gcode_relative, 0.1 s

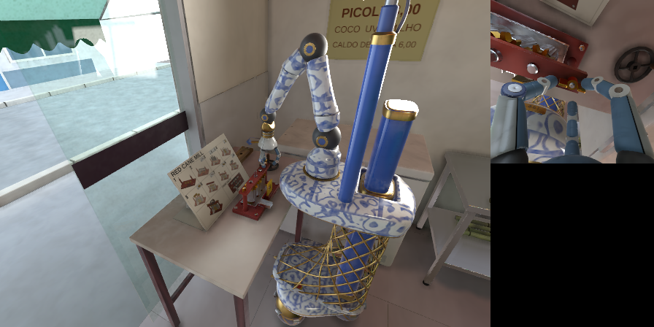R 328 -22 152, 1 -1 -100, -15 -99 1, 46, tips 0 -34 145, 21 12 145, -29 17 147. Base. Camera -55 913 772, 41 -75 -53, -89 -46 -4

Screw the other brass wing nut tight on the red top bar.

G91 G1 X1.7 Y-1.5 Z6.3 A0.2 B0.3 C8.3 S91.1
M100 (index) 7.7 7.3 0.6
M100 (middle) -5.4 3.5 0.2
M100 (base) 0.3 0.3 0.0
